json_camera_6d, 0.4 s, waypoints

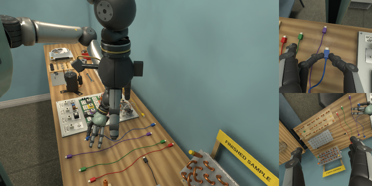R -56 44 463, -5 85 53, -2 -53 85, 126, tips 0 -75 145, 23 74 147, 0 74 147, -23 74 147. L -264 229 988, -47 87 13, -53 -40 75, 9, tips 0 16 144, 23 -82 144, 0 -10 145, -23 -86 142. Base. Camera 807, 5 -85 -53
{"right": {"position": [-0.056, 0.044, 0.463], "rotation": [-0.999, -0.031, -0.044, -0.021, -0.529, 0.849], "gripper": 0.126, "thumb": [0.000, -0.075, 0.145], "index": [0.023, 0.074, 0.147], "middle": [0.000, 0.074, 0.147], "ring": [-0.023, 0.074, 0.147]}, "left": {"position": [-0.264, 0.229, 0.988], "rotation": [-0.702, -0.284, -0.653, -0.533, -0.399, 0.746], "gripper": 0.009, "thumb": [0.000, 0.016, 0.144], "index": [0.023, -0.082, 0.144], "middle": [0.000, -0.010, 0.145], "ring": [-0.023, -0.086, 0.142]}, "base": [0.000, 0.000, 0.000]}

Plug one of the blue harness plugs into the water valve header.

{"right": {"position": [-0.055, 0.045, 0.463], "rotation": [-0.999, -0.031, -0.044, -0.021, -0.529, 0.848], "gripper": 0.126, "thumb": [0.000, -0.075, 0.145], "index": [0.023, 0.074, 0.147], "middle": [0.000, 0.074, 0.147], "ring": [-0.023, 0.074, 0.147]}, "left": {"position": [-0.221, 0.182, 1.003], "rotation": [-0.859, 0.091, -0.504, -0.495, -0.404, 0.769], "gripper": 0.000, "thumb": [0.000, -0.006, 0.133], "index": [0.023, -0.080, 0.144], "middle": [0.000, 0.021, 0.126], "ring": [-0.023, -0.083, 0.143]}, "base": [0.000, 0.000, 0.000]}
